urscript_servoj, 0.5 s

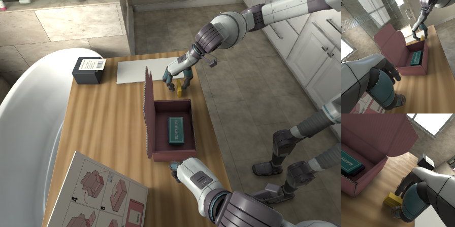R joints 50 46 -36 116 28 -81 47, 686 -240 39, 0 1 -100, 100 -7 0, 33, tips 22 31 153, 30 85 155, 6 85 154. L joints 70 54 -45 100 90 -62 -30, 729 232 144, 7 -13 -99, -49 86 -14, 42, tips 21 -27 153, 30 -89 154, 6 -89 155. Torso joints 496. Base. Camera 798 406 723, -7 -59 -81, -99 14 -2
servoj([0.8662, 0.7986, -0.6251, 2.0273, 0.4969, -1.4202, 0.8270]) # right
rq_move(185) # right
set_thumb([0.022, 0.031, 0.153]) # right
set_index([0.030, 0.085, 0.155]) # right
set_middle([0.006, 0.085, 0.154]) # right
servoj([1.2177, 0.9457, -0.7894, 1.7388, 1.5683, -1.0807, -0.5171]) # left
rq_move(165) # left
set_thumb([0.021, -0.027, 0.153]) # left
set_index([0.030, -0.089, 0.154]) # left
set_middle([0.006, -0.089, 0.155]) # left
set_torso([0.496])
set_base([0.000, 0.000, 0.0000])

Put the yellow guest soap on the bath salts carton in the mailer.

servoj([0.8914, 0.7752, -0.6302, 1.9745, 0.4970, -1.4046, 0.8020]) # right
rq_move(153) # right
set_thumb([0.021, 0.022, 0.153]) # right
set_index([0.030, 0.094, 0.155]) # right
set_middle([0.006, 0.094, 0.154]) # right
servoj([1.2176, 0.9460, -0.7894, 1.7398, 1.5680, -1.0806, -0.5164]) # left
set_base([0.000, 0.000, 0.0001])
